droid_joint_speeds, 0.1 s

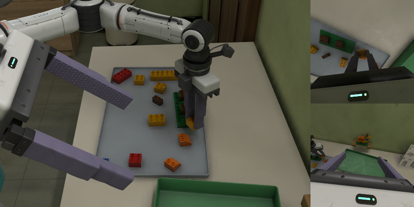R joints 136 35 -84 115 -92 87 -106, 458 -74 439, 77 14 -62, 18 -98 0, 128. L joints 86 51 -86 74 87 -91 62, 545 367 70, 0 0 -100, 62 -78 0, 30. Torso joints 294. Base. Camera 551 -408 774, -11 76 -64, 99 12 -3

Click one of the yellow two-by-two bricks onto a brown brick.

[-0.02, 0.01, -0.01, 0.04, -0.02, -0.01, 0.03, 0.00, 0.11, 0.27, -0.15, -0.32, 0.19, 0.02, 0.71, 0.83, 0.014, 0.000, 0.000, 0.00]
